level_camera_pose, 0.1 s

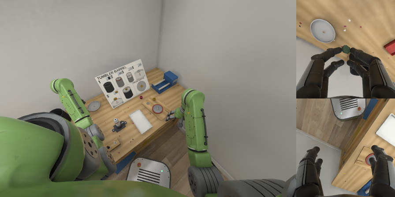R 195 599 260, 0 100 0, -92 0 39, 126, tips 18 -74 147, 18 74 147, -18 74 147, -18 -74 147. L -522 617 380, -29 95 7, -25 0 -97, 19, tips 18 18 146, 18 -17 146, -18 -11 145, -18 11 145. Base. Camera 768, 0 80 60, 100 0 0
R549650315500600500408500539126t500500500i500500500m500500500r500500500 L369654345471595507475500403019t500500500i500500500m500500500r500500500 B500500500

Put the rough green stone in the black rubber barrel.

L354654343470595508475500403004t500496498i500505498r500501500
